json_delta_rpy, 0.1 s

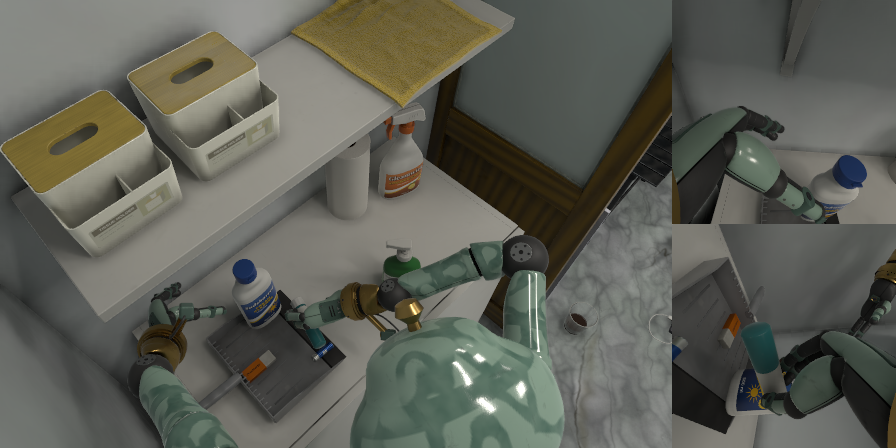R 439 -46 113, 61 14 -78, 10 96 26, 20, tips 13 21 105, 18 53 106, 3 54 105. L 500 109 254, 24 -75 -62, -88 -43 18, 81, tips 13 10 103, 18 -89 104, 3 -90 105. Camera 61 116 1014, 47 -30 -83, -56 -83 -2

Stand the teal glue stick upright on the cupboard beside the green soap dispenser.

{"right": {"position": {"x": 2.5, "y": -8.2, "z": 5.3}, "rotation": {"roll": 2.1, "pitch": 0.4, "yaw": -2.8}, "grip": 0.06}}
